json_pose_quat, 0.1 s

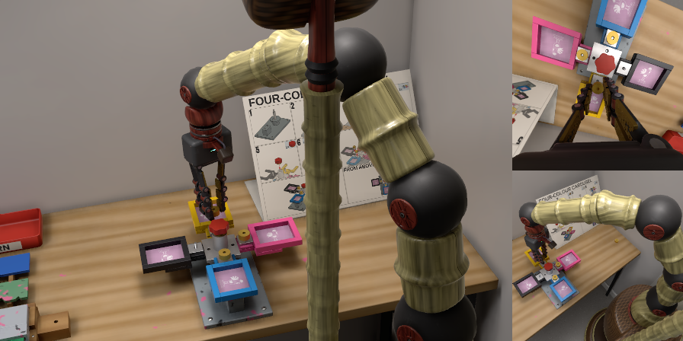R 502 332 141, 0 0 -100, -45 89 0, 22. Camera -799 341 1059, 84 -7 -54, -11 -99 -5
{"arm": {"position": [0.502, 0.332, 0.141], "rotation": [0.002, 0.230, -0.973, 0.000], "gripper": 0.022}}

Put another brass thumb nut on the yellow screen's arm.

{"arm": {"position": [0.502, 0.332, 0.130], "rotation": [0.001, 0.230, -0.973, -0.002], "gripper": 0.013}}
